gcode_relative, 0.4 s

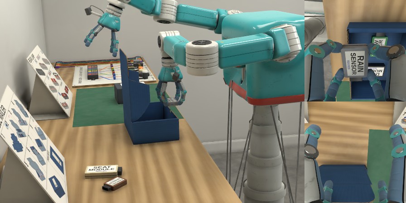R 627 -28 1124, 42 3 -91, -59 -75 -30, 126, tips 0 -73 123, 73 0 123, 0 73 123, -72 0 123. L 391 112 937, 0 0 -100, 66 75 0, 52, tips 0 33 123, 34 0 123, 0 -33 123, -35 0 123. Base. Camera 629 1724 1372, -10 -96 -26, -99 12 -4

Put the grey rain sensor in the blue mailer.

T2 G91 G1 X38.4 Y-87.0 Z-10.6 A0.2 B-1.4 C0.0 S37.1
T2 M100 (ring) -0.9 0.0 -0.3
